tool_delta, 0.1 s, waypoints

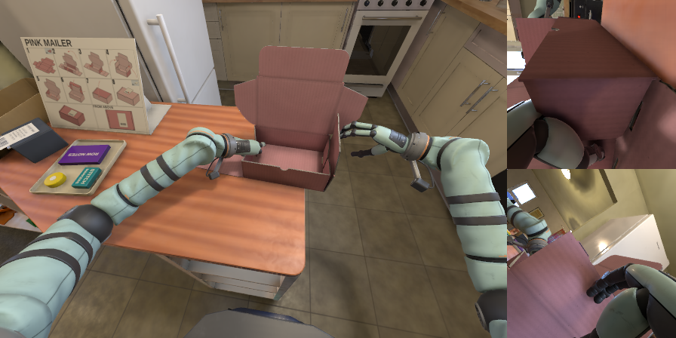R 235 355 355, -62 66 42, -61 -74 26, 57, tips 13 4 105, 18 73 106, 4 74 105. L -7 440 425, 22 73 65, -97 21 9, 0, tips 10 -34 103, 18 -42 106, 2 -44 104. Base. Head 9 38. Camera 1263, -3 78 62, 100 4 0

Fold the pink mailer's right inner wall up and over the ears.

R499499501500500500501t500500500i500501499m499500500 L505503507500500500500t508470482i497523487m502510495 B500500500 E498499
